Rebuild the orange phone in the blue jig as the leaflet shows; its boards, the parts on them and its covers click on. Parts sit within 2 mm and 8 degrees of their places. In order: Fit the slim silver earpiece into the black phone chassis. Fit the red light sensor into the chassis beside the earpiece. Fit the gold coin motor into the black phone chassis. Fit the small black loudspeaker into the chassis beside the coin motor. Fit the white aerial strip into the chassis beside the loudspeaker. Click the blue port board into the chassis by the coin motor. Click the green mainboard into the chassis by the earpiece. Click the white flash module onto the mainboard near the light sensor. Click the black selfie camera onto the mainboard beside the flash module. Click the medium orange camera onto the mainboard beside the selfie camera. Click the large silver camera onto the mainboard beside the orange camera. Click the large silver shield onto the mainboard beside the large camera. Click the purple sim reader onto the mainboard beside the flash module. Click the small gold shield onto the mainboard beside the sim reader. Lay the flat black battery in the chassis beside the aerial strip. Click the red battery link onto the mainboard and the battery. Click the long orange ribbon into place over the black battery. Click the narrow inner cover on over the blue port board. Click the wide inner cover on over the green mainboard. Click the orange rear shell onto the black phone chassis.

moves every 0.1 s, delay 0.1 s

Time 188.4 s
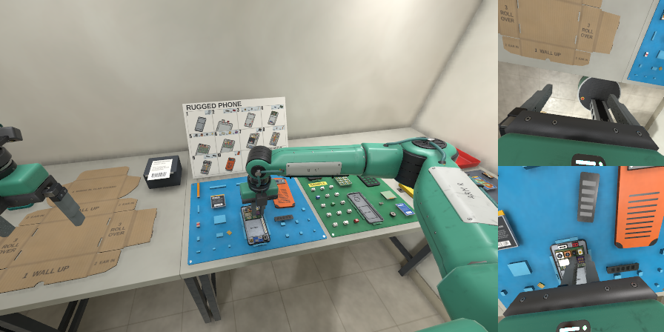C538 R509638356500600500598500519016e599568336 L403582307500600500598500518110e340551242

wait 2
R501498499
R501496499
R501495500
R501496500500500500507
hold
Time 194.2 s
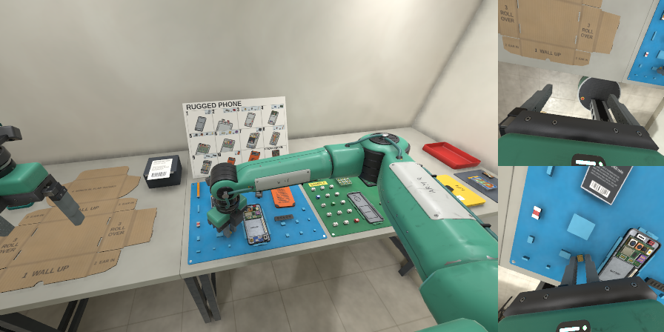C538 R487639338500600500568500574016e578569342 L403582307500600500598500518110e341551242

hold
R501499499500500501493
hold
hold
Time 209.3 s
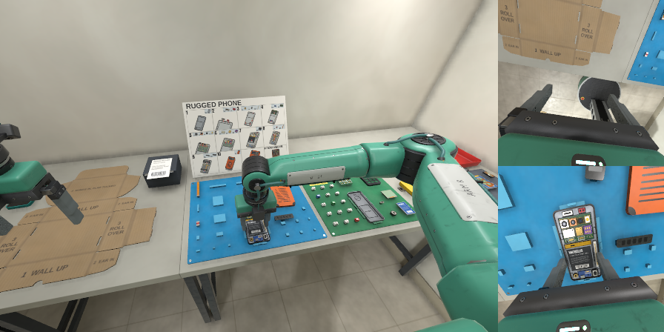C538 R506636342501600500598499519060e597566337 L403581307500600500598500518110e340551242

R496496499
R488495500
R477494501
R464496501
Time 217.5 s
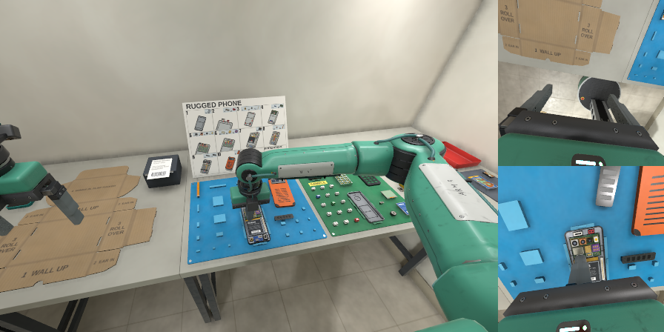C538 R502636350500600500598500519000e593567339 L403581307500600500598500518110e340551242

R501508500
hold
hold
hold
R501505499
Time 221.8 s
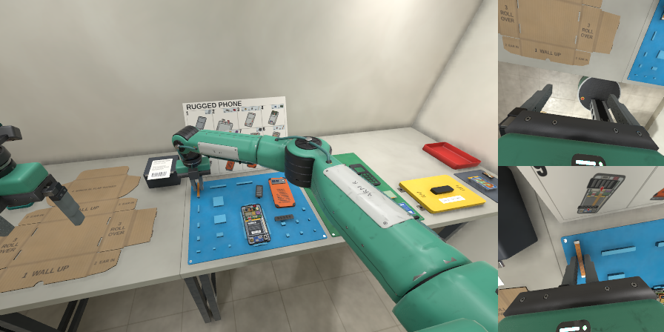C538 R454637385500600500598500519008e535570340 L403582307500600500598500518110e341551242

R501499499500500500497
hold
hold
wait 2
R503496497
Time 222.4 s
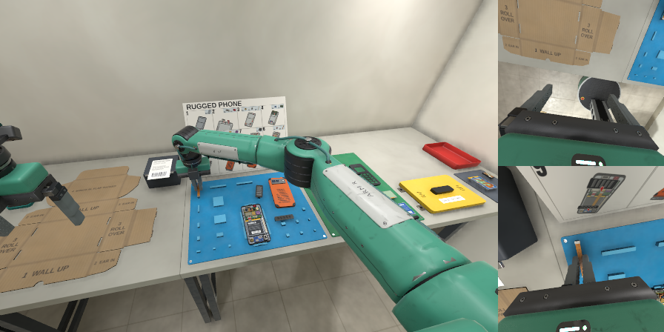C538 R454637385501600500598499519007e535570340 L403582307500600500598500518110e341551242

R506494495
R515492490
R524492484
R533494477
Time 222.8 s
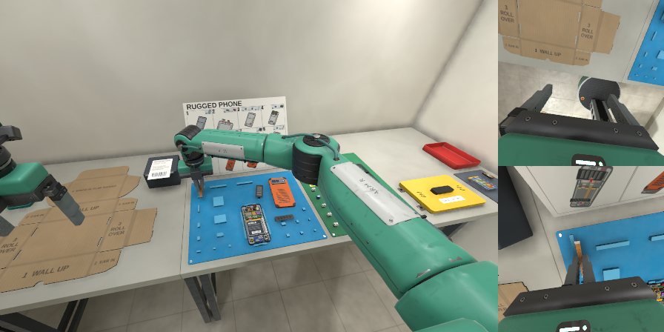C538 R458635381501600500598499519007e540569342 L404582307500600500598500518110e341551242

R540496471
R543498468
R544499467500500500500
R544500468
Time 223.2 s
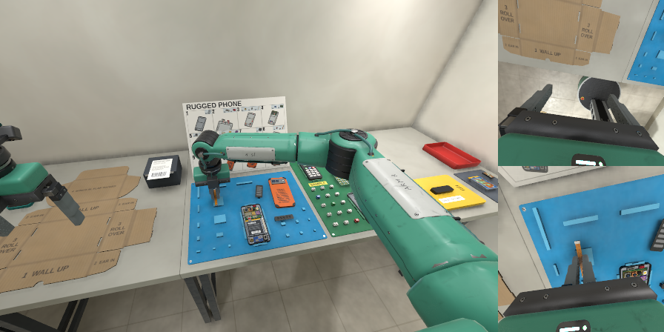C538 R477634367500600501598500519007e566567344 L403582307500600500598500518110e341551242

R544500468
R543500468
R543500468
R542500469
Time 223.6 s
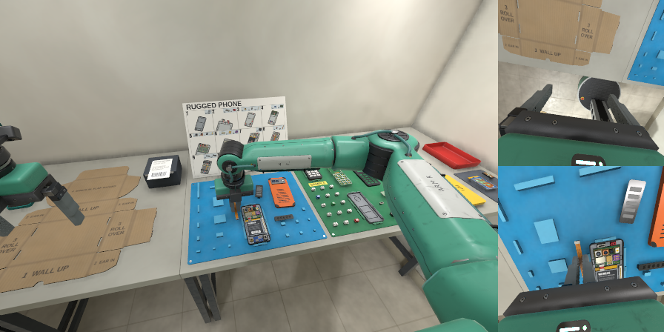C538 R495634354500600501598500519007e586566341 L403582307500600500598500518110e341551242

R538501472
R529503479
R519505486e516500494
R510505492
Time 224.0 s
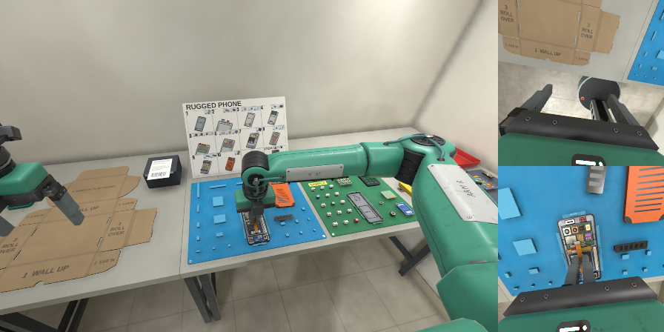C538 R506635345500600501598500519007e597567337 L403582307500600500598500518110e340551242

R504503496
hold
R501500499
hold
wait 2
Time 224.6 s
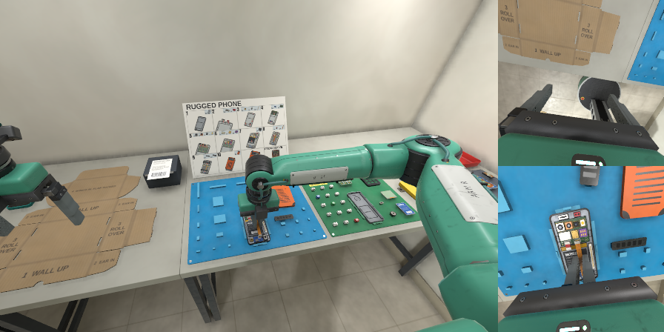C538 R508636343500600500598500519007e599567336 L403582307500600500598500518110e340551242

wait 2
R501500500
R501501500
R501502499
hold
R500500499
hold
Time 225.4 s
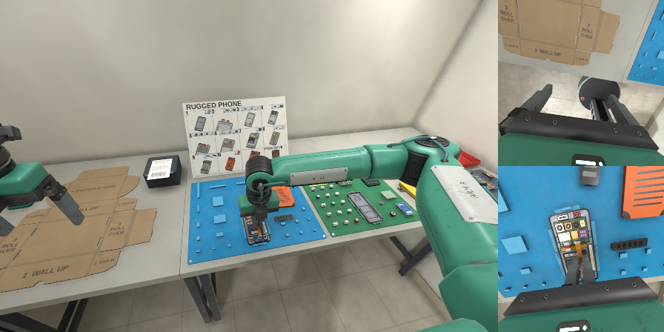C538 R508637343500600500598500519007e599567336 L403582307500600500598500518110e340551242

hold
hold
R501500499500500500505
hold
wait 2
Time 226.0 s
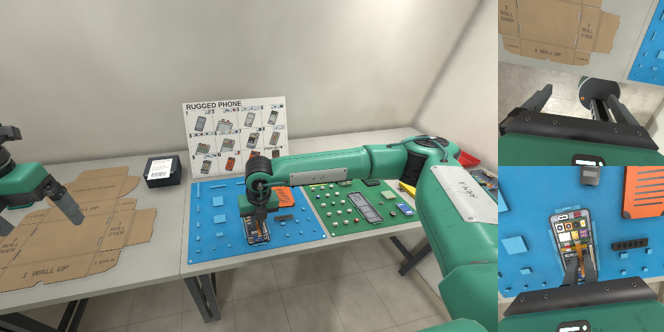C538 R508637343501600500598500519012e599567336 L403582307500600500598500518110e340551242

R501499499
R501498499
R501497499
R501496499
R501497500500500500507
hold
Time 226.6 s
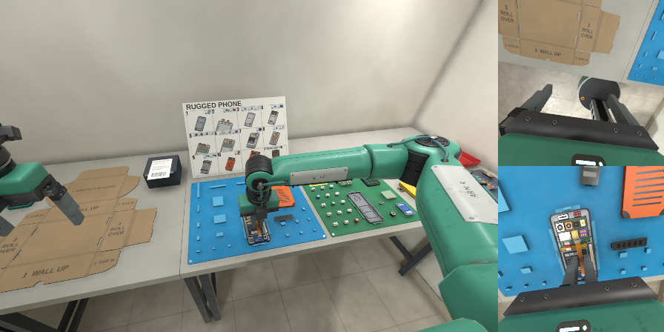C538 R508636343500600500598500519012e599567336 L403582307500600500598500518110e340551242

hold
hold
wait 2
R500499499500500500481
hold
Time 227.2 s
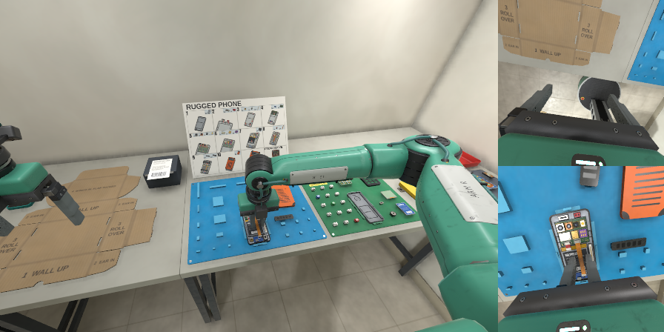C538 R508636344501600500598499519011e599567336 L403582307500600500598500518110e340551242

R501499499
hold
R501500499
hold
R501501498
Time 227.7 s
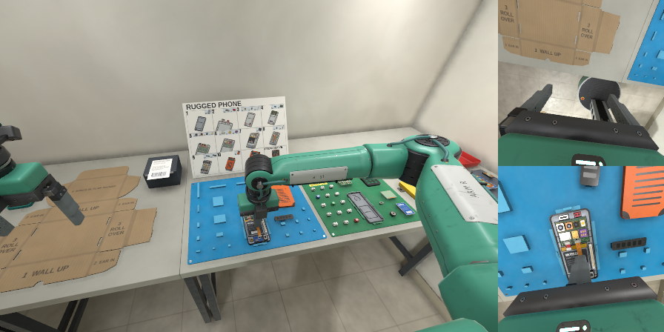C538 R508636343501600500598499519000e599567336 L403582307500600500598500518110e340551242

R501503498
R501505499
R501507499
R501508499
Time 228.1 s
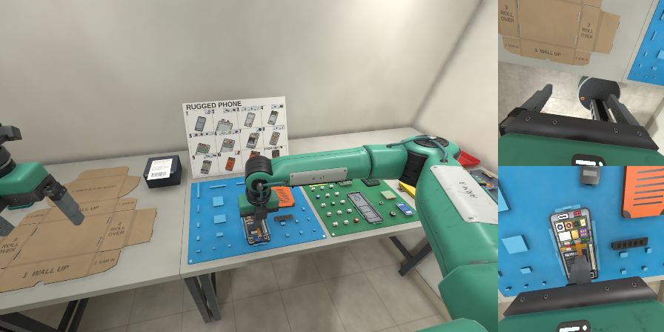C538 R508637343501600500598499519000e599568337 L403582307500600500598500518110e340551243

hold
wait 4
R501504500
R501501500
R501496499
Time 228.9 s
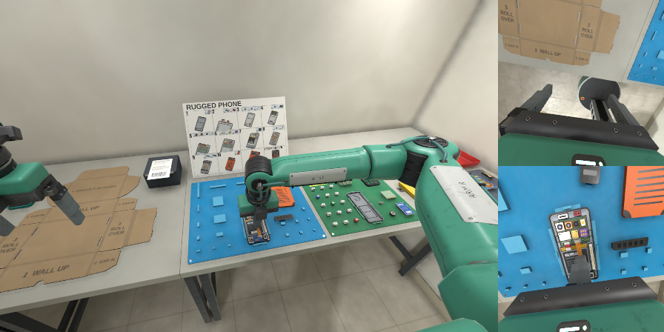C538 R508637344501600500598499519000e599567337 L403582307500600500598500518110e340551243

R502491500501500501540
R503490500501500501540
R507493501500500500540
R517496505500500500540
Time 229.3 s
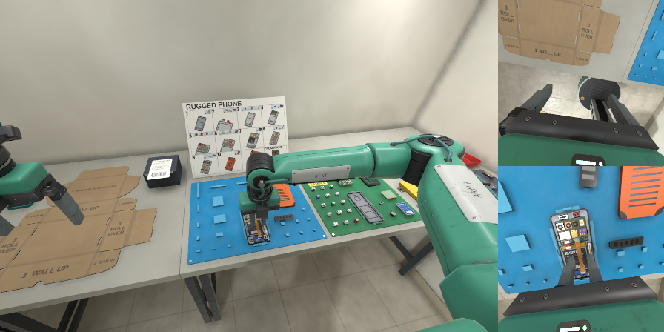C538 R509634343500600500598500519034e600566336 L403582307500600500598500518110e340551242

R529498510500501500534
R538499513
R541500515500501500500e533496482
R534502512e525497485
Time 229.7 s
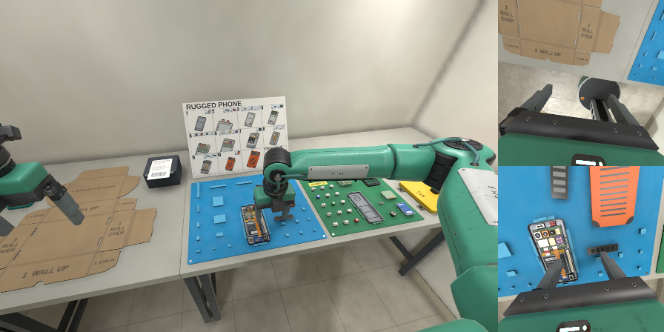C538 R522634348500600500598500518076e610566331 L403582307500600500598500518110e340551242

R524503508e515499490
R513504504
R504502501
R500501499
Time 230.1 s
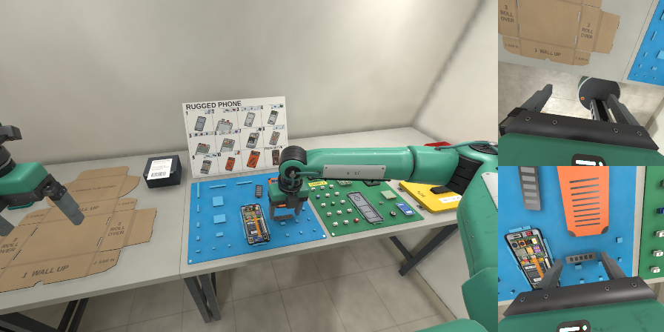C538 R531635351500600500598500517076e618565326 L403582307500600500598500518110e340551242

R500500499
hold
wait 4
R501501499500500500493
R501502499
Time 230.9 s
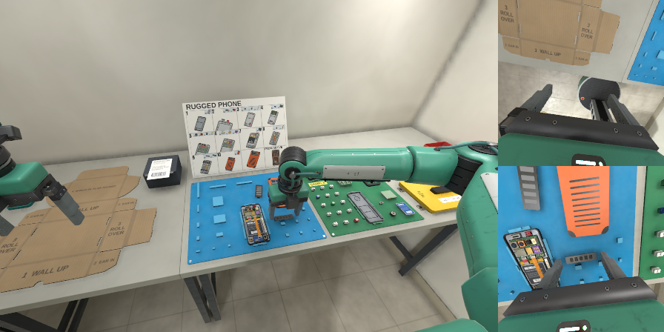C538 R530635351500600500598500517074e618565326 L403582307500600500598500518110e340551242

R501504499
R501505500
R500504499
R500503499
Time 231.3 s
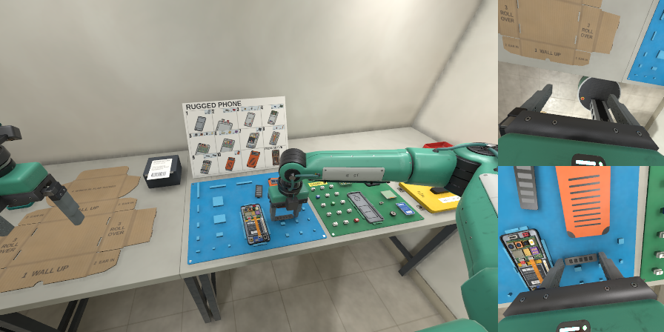C538 R531637351501600500598499517069e618566326 L403582307500600500598500518110e340551242

hold
hold
R501499499500500500490
hold
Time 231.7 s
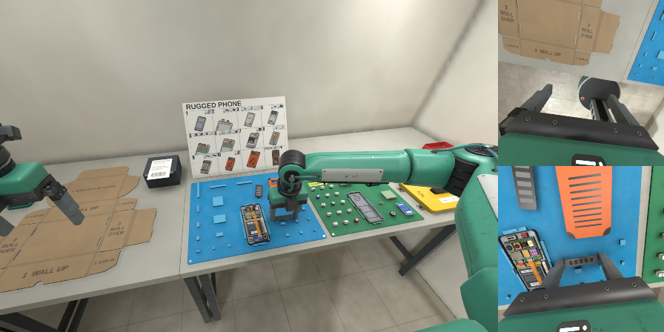C538 R531638351501600500598499517069e618566326 L403582307500600500598500518110e340551242

hold
hold
R500499499500500500495
hold
hold
R501500499
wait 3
R499497498
R496495496
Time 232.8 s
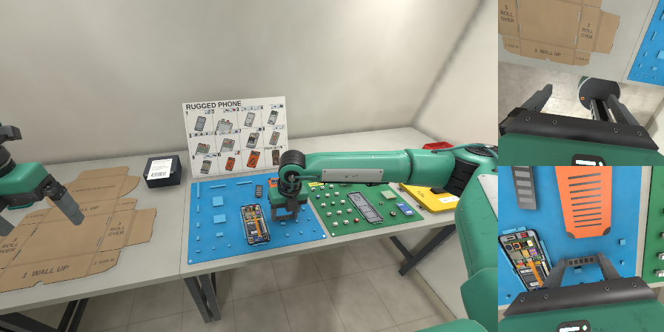C538 R531638351501600500598499517063e618566326 L403582307500600500598500518110e340551242

R490492490
R482491483
R474491477500499501500
R469493472
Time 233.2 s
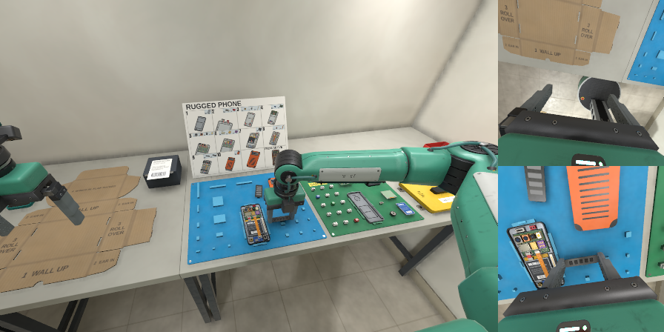C538 R526635347501600500598499517063e615566328 L403582307500600500598500518110e340551242

R469497472500499500500
R472500474e473502514
R479503480e478502510
R487504487e486503506
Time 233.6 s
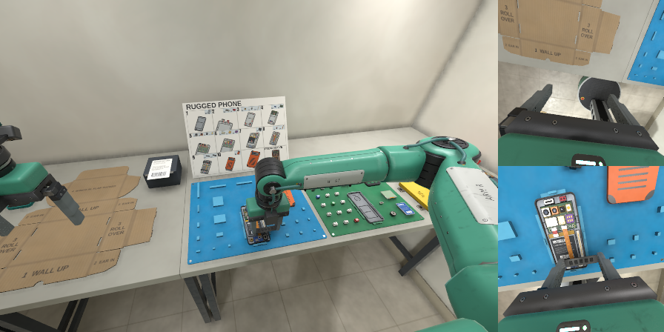C538 R511634335500600500598500519063e602566335 L403582307500600500598500518110e341551242

R494504493e493504503
R499503497e498503501
R501501499e500501500
hold
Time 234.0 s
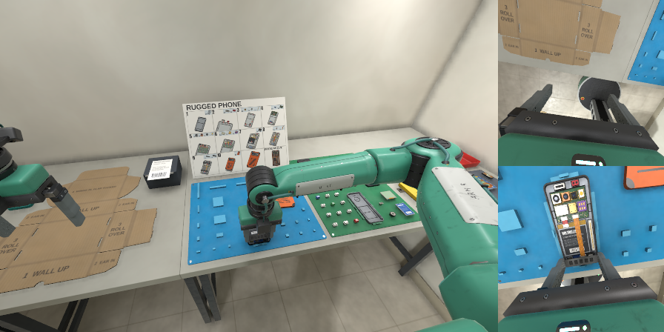C538 R509637333500600500598500519063e600568336 L403582307500600500598500518110e340551242

hold
hold
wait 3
R501500500
R500502500
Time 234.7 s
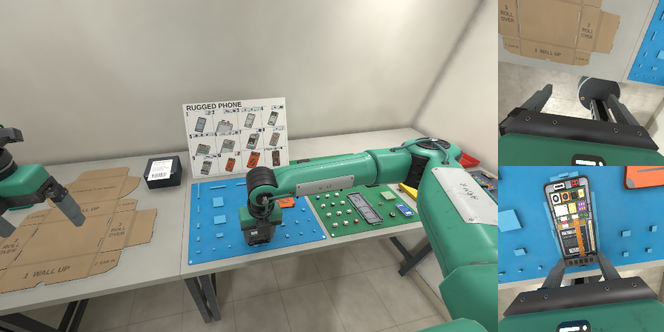C538 R509637333500600500598500519063e600568336 L403583307500600500598500518110e340551242

R500502499
R501502499
R501501499
R501500499500499500510
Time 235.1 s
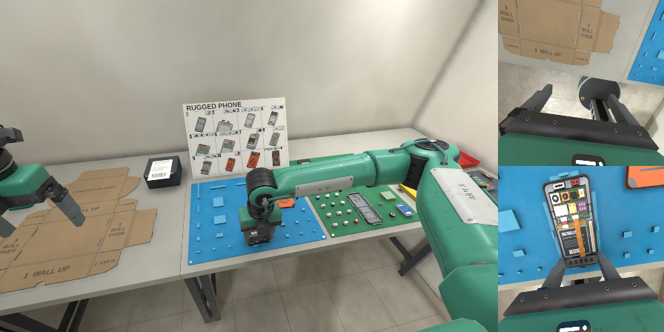C538 R509638333500600500598500519063e600569336 L403583307500600500598500518110e340551242

R501500499500499500504
hold
hold
hold
R501497499
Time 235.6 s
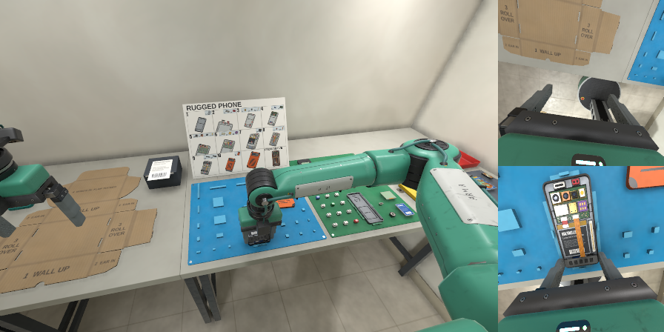C538 R509638333500600500598500520067e600569336 L403583307500600500598500518110e340551242

R501496499
R501495500
R500495499500500500507
R500496499
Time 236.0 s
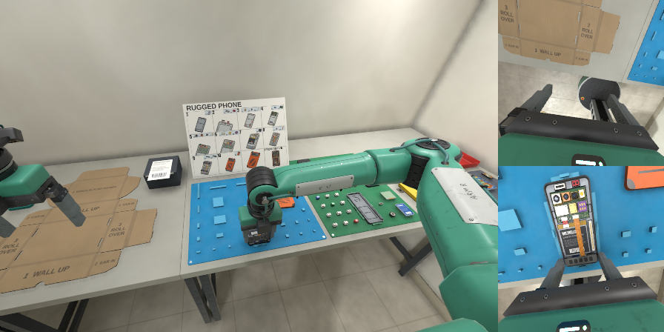C538 R509637333500600500598500520069e600568336 L403583307500600500598500518110e340551242

hold
hold
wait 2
R501500499501500500460
R501500499501500500460
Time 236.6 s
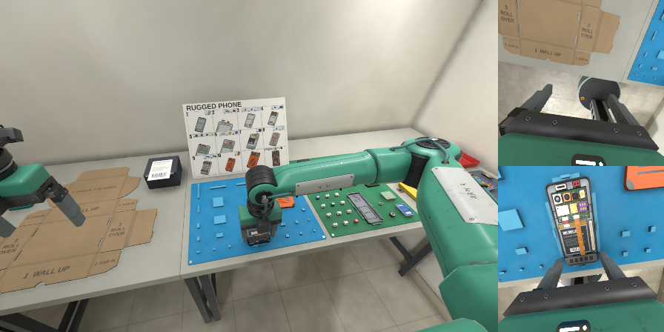C538 R508636333500600500598500520074e600568336 L403583307500600500598500518110e340551242

R501499499500500500460
R501499499500500500460
R501499500500500500472
hold
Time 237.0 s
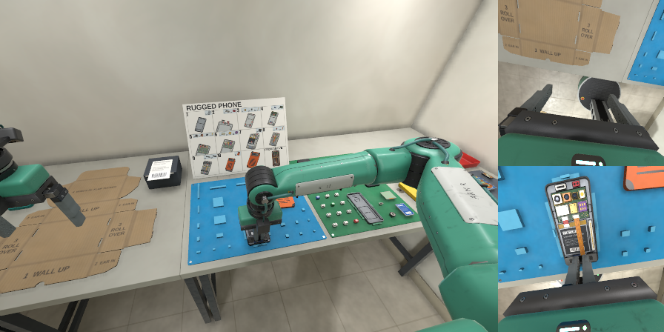C538 R509636333501600500598499520000e600568336 L403583307500600500598500518110e340551242

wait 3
R501500499
R501501499
R501502499
R501502499
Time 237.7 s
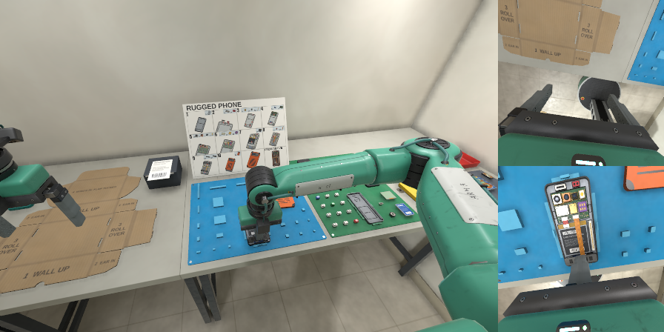C538 R509637333501600500598499520000e600568336 L403583307500600500598500518110e340551242

R501501499
R501502499
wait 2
R501504499
R501507499
R501510499
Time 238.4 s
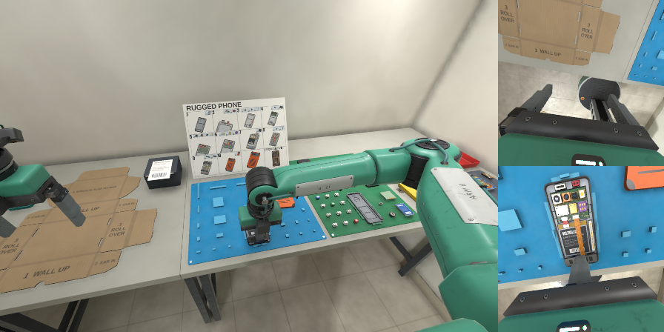C538 R509637333500600500598499520000e600569336 L403583307500600500598500518110e340551242

R501512499
hold
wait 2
R501508499
R501505499
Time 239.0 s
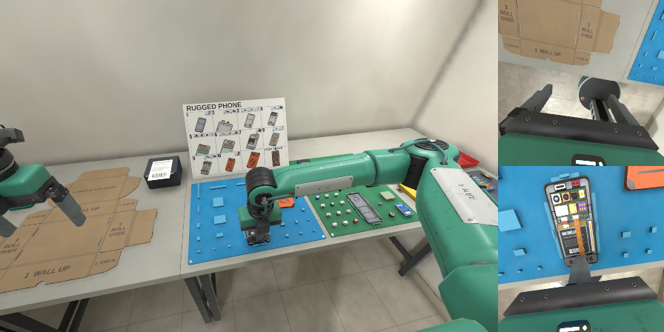C538 R509637334501600500598499520000e600569337 L403583307500600500598500518110e340551243

R501499499
R501493499500500501540
R501489499500500501540
R502488500500499500540
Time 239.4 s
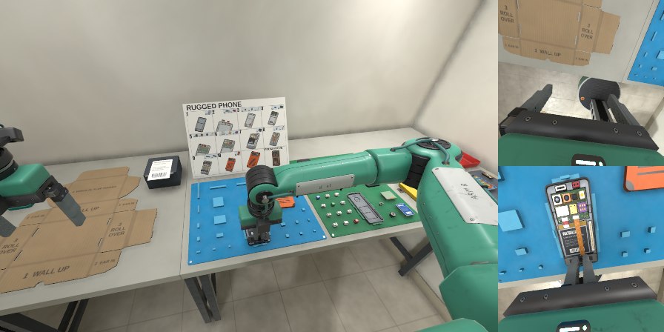C538 R509636333500600500598500520019e600568336 L403583307500600500598500518110e340551242

R501492506500494500540
R501497515500488500528
R502499527500480500500
R503499537500472500500e498494501
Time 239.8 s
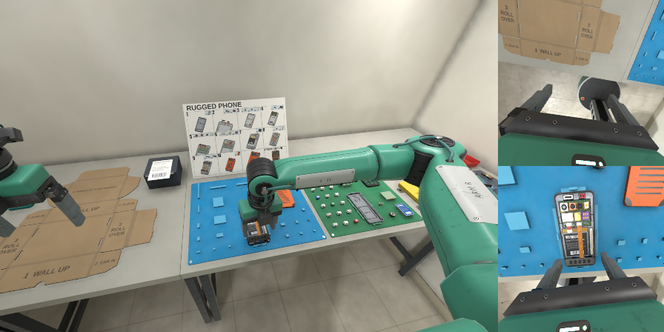C538 R509633340500600500593500537076e601566336 L403583307500600500598500518110e340551242

R503499543500467500500e496493502
R502499547501464501500
R503499548501463501500
R503499548500463500500
